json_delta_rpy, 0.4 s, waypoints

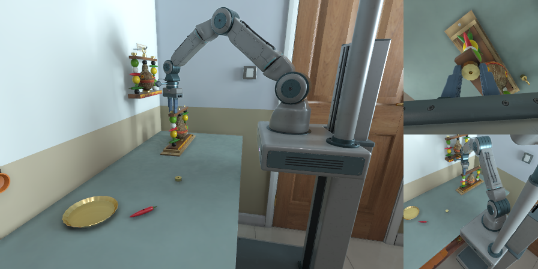R 615 -218 234, 0 0 -100, 87 -49 0, 27. Base. Camera 229 862 434, 20 -94 -28, -98 -21 1

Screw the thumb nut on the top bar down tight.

{"arm": {"position": {"x": -1.0, "y": 0.4, "z": 0.0}, "rotation": {"roll": -0.1, "pitch": 0.5, "yaw": -9.2}, "grip": 0.00}, "base": {"forward": 0.1, "left": 0.0, "turn_left": 0.0}}
